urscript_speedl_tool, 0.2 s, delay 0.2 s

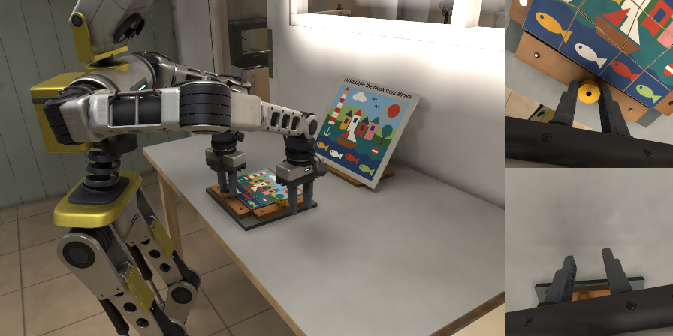R 93 513 874, 0 100 -1, -80 0 -60, 35. L -95 547 1037, 0 100 0, 76 0 -65, 27. Base. Camera 601, -2 42 91, 100 5 0

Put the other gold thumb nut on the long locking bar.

speedl(in_tool([0.000, 0.000, 0.000, 0.00, 0.00, 0.00]), a=5) # right
rq_move(174) # right
speedl(in_tool([0.000, 0.000, 0.003, 0.00, 0.00, 0.00]), a=5) # left
rq_move(210) # left
set_base([0.000, 0.000, 0.00])
